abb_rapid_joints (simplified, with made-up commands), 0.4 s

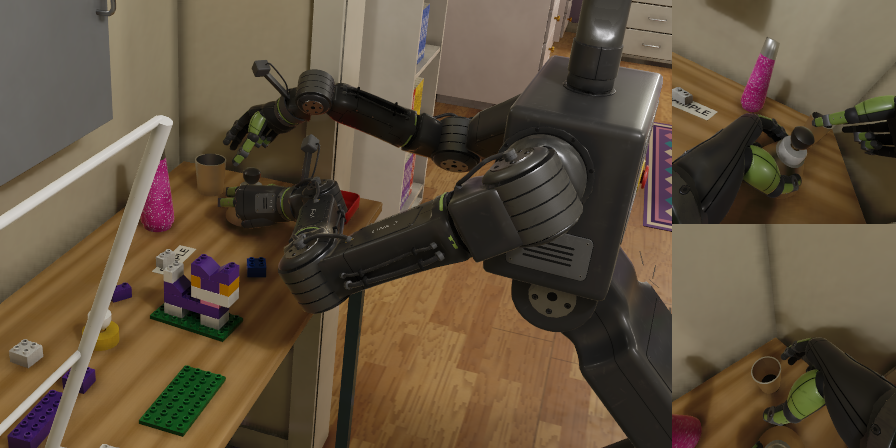R joints 48 26 -37 86 13 -77 98, 670 -214 98, 47 38 -80, 59 -81 -4, 78, tips 15 0 125, 24 93 125, 6 93 126, -10 40 65, -22 39 59. L joints 55 4 -83 76 -11 -55 151, 596 -148 40, 47 -74 -48, -85 -53 0, 57, tips 16 -13 124, 24 -81 126, 7 -89 125, -10 -40 63, -21 -39 57. Torso joints 339. Base. Camera -83 1178 771, 32 -83 -46, -92 -39 7
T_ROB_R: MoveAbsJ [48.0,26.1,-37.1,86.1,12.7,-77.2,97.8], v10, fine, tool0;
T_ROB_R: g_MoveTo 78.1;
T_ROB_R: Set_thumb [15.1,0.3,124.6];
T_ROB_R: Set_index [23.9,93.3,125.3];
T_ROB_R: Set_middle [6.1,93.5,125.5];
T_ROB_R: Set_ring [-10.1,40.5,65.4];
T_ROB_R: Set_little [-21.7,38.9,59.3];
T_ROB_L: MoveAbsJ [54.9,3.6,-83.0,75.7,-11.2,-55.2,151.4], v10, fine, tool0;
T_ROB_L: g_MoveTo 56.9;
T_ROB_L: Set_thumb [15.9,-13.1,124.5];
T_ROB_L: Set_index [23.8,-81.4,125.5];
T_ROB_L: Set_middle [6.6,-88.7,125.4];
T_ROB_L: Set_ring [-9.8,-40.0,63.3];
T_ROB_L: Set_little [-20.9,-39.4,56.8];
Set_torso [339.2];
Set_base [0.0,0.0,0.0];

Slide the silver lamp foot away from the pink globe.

T_ROB_R: MoveAbsJ [51.2,24.1,-41.7,97.7,12.7,-100.1,99.0], v200, fine, tool0;
T_ROB_R: g_MoveTo 78.3;
T_ROB_R: Set_thumb [15.1,-0.5,124.6];
T_ROB_R: Set_index [23.9,94.2,125.2];
T_ROB_R: Set_middle [6.0,94.1,125.5];
T_ROB_R: Set_ring [-10.2,40.6,65.0];
T_ROB_R: Set_little [-21.3,39.1,58.5];
T_ROB_L: MoveAbsJ [52.1,10.0,-84.7,89.6,-13.3,-62.8,152.3], v150, fine, tool0;
T_ROB_L: g_MoveTo 41.6;
T_ROB_L: Set_thumb [17.8,-48.0,115.5];
T_ROB_L: Set_index [21.9,-59.9,121.5];
T_ROB_L: Set_middle [5.4,-68.7,121.4];
T_ROB_L: Set_ring [-9.8,-40.0,59.8];
T_ROB_L: Set_little [-20.6,-39.7,54.0];
Set_base [0.0,-0.1,0.0];
